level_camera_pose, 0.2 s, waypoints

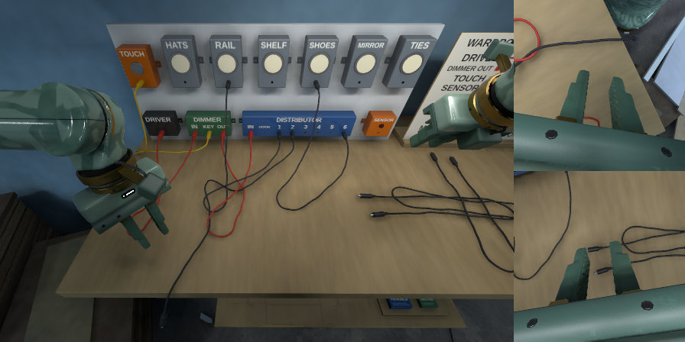R 314 264 343, -1 85 52, 100 1 -1, 24. L -178 354 203, 14 98 -13, -67 0 -74, 24. Base. Head 0 45. Camera 468, 0 71 71, 100 0 0
R579566336499585552600501499024 L456588301514598487433500426024 B500500500 E500500

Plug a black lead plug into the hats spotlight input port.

L459592296510598483414500449024
